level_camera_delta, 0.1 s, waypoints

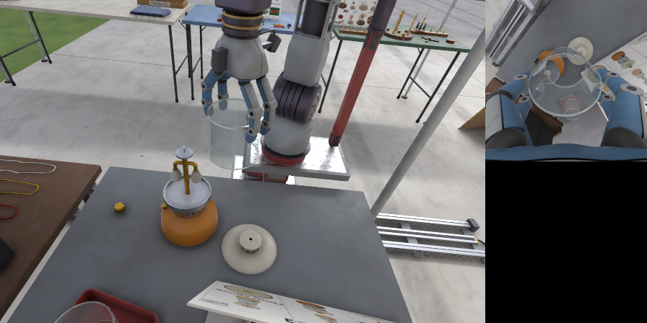R 9 266 425, 1 100 0, 71 -1 -70, 92, tips 18 -56 147, 18 52 147, -18 53 147, -18 -55 147. Base. Camera 623, 5 66 75, 100 -8 0

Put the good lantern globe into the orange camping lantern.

R447476507501501501485t500511501i500479500m500478500r500524500 B500500500
